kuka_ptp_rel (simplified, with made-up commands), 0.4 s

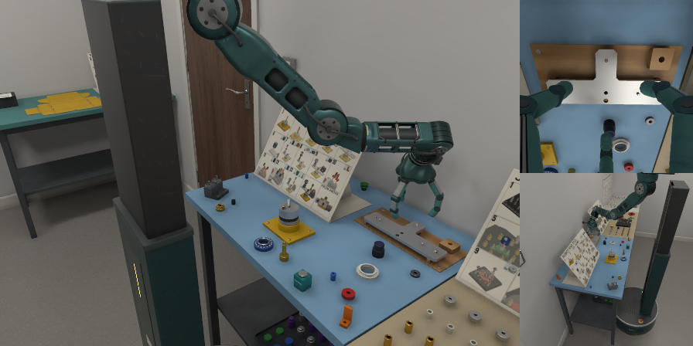R joints 34 39 50 40 -92 85, 527 -219 955, 0 0 -100, -49 -87 0, 100, tips 0 -58 152, 51 29 153, -50 29 153. Torso joints 837. Base. Camera -331 -792 1529, 49 76 -44, 84 -55 -2

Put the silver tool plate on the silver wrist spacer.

PTP_REL {A1 0.05, A2 -0.27, A3 0.08, A4 0.01, A5 0.17, A6 -0.20}
GRIP(100.2)
SET_torso({t1 -36.3})
